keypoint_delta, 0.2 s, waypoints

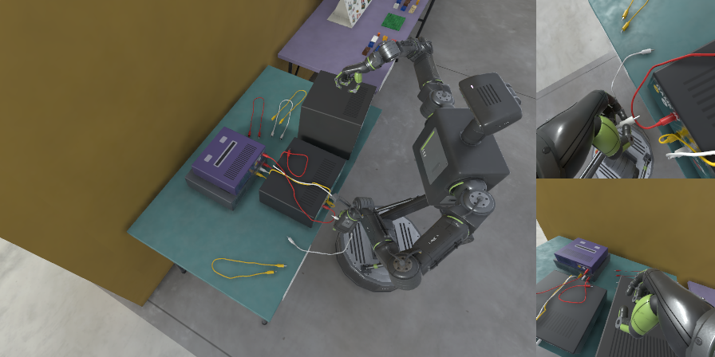R 319 977 1007, -21 91 -37, -87 1 50, 11, tips 17 29 106, 17 66 108, 6 44 74, -10 40 66, -21 39 59. L 302 1301 565, 5 83 56, 44 -52 73, 0, tips 18 -35 106, 19 -56 108, 6 -45 63, -10 -43 56, -22 -42 51. Base. Camera 1391, 0 86 51, 100 0 0

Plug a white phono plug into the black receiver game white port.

R500500500504500498496500503t500500500i500500500m500500500r500500500l501500500 L494514503498500499502495506t502483490i504517487m500500500r500500500l500500500 B500500500
